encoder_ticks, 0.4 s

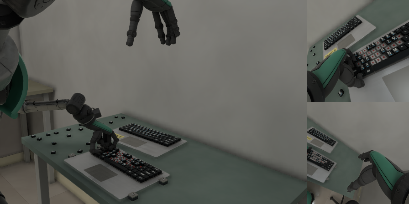R joints 10 123 29 115 113 -72 39, 416 -265 455, 0 0 -100, 100 0 0, 96, tips 15 -12 123, 21 106 124, 4 106 125, -13 107 122, -28 104 102. L joints 42 31 -56 104 25 -75 61, 493 53 15, -10 -14 -98, -99 -2 10, 28, tips 16 -17 107, 17 -76 104, 6 -43 74, -10 -41 66, -22 -39 59. Torso joints 269. Base. Camera -89 -810 500, 67 69 -26, 72 -69 2
2165,3450,2380,3358,3333,1229,2490,96,15,-12,123,21,106,124,4,106,125,-13,107,122,-28,104,102,2525,2405,1406,3231,2330,1190,2742,28,16,-17,107,17,-76,104,6,-43,74,-10,-41,66,-22,-39,59,269,0,0,2048

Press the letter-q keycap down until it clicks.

2162,3453,2382,3353,3335,1229,2488,96,15,-12,123,21,106,124,4,106,125,-13,107,122,-28,104,102,2531,2400,1407,3225,2349,1172,2734,22,17,-23,106,17,-74,108,6,-43,74,-10,-41,66,-22,-39,59,268,0,0,2048
